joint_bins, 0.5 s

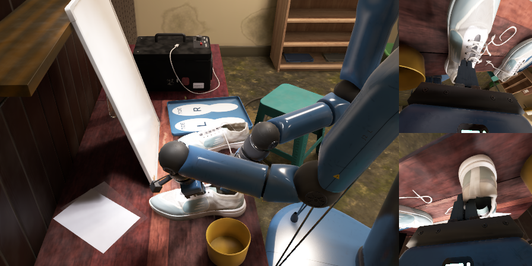R joints -44 -7 97 -15 -70 40, 394 14 57, 42 6 -91, -12 99 1, 8. L joints -4 10 83 28 -101 -151, 460 84 95, -17 -44 -88, 39 -85 35, 1. Torso joints 496. Base. Camera 293 772 825, 19 -78 -60, -97 -25 1

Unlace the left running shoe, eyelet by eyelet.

128 128 128 128 128 128 0 122 123 206 106 90 148 0 128 128 128 128
